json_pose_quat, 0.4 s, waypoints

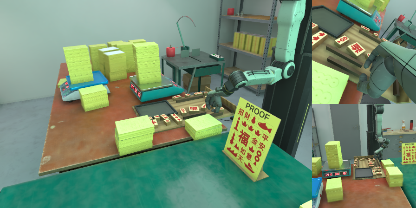R 392 -155 833, 17 -3 -98, -25 -97 -1, 9, tips 22 37 129, 24 76 130, 8 52 90, -14 48 80. Base. Camera 1250 615 1439, -48 -76 -44, -84 55 -4
{"arm": {"position": [0.392, -0.155, 0.833], "rotation": [0.006, 0.988, -0.126, 0.088], "gripper": 0.009, "thumb": [0.022, 0.037, 0.129], "index": [0.024, 0.076, 0.130], "middle": [0.008, 0.052, 0.090], "ring": [-0.014, 0.048, 0.080]}, "base": [0.000, 0.000, 0.000]}

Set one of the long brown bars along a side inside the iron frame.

{"arm": {"position": [0.384, -0.152, 0.827], "rotation": [0.013, 0.983, -0.165, 0.075], "gripper": 0.008, "thumb": [0.022, 0.036, 0.129], "index": [0.023, 0.076, 0.131], "middle": [0.008, 0.053, 0.090], "ring": [-0.014, 0.048, 0.081]}, "base": [0.001, 0.000, 0.000]}
